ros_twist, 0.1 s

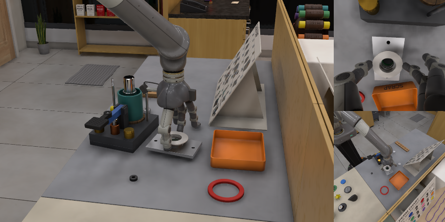R 690 159 53, 1 2 -100, 26 97 2, 79, tips 0 -57 176, 30 95 176, 0 45 178, -30 95 176. Base. Camera 812 -893 625, -12 90 -42, 99 13 -2

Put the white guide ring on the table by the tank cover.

twist: {linear: {x: 0.000, y: 0.000, z: 0.000}, angular: {x: 0.00, y: 0.00, z: 0.00}}
gripper: {position: 0.083}
thumb: {thumb_x: 0.000, thumb_y: -0.015, thumb_z: 0.001}
index: {index_x: 0.000, index_y: 0.000, index_z: 0.000}
middle: {middle_x: 0.000, middle_y: 0.012, middle_z: 0.000}
ring: {ring_x: 0.000, ring_y: 0.000, ring_z: 0.000}
cmd_vel: {linear: {x: 0.000, y: 0.000}, angular: {z: 0.00}}
